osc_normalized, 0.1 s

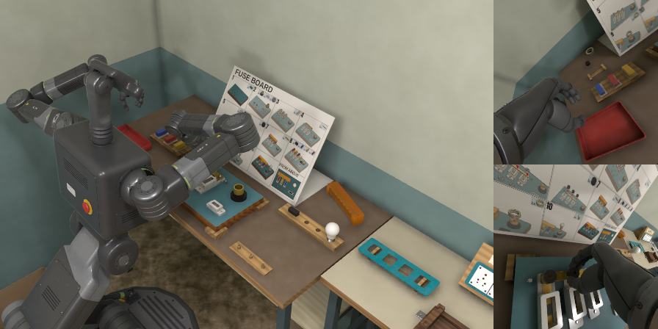R 429 17 77, 0 1 -100, 83 -56 -1, 17, tips 16 31 124, 24 61 125, 7 64 126, -10 42 56, -22 42 51. L 363 407 171, 0 0 -100, -100 0 0, 32, tips 15 -23 124, 24 -70 125, 7 -70 125, -10 -40 66, -21 -39 59. Base. Camera -507 -1193 1272, 53 58 -62, 74 -67 1

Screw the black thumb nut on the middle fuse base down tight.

[0.000, 0.000, 0.000, -0.001, 0.002, -0.020, 0.94, 0.001, -0.030, 0.010, 0.003, 0.021, 0.006, 0.003, 0.024, 0.009, 0.000, 0.000, 0.000, 0.000, 0.000, 0.000, 0.000, 0.000, 0.000, 0.000, 0.000, 0.000, 0.33, 0.000, 0.000, 0.000, 0.000, 0.000, 0.000, 0.000, 0.000, 0.000, 0.000, 0.000, 0.000, 0.000, 0.000, 0.000, 0.000, 0.000, 0.000]
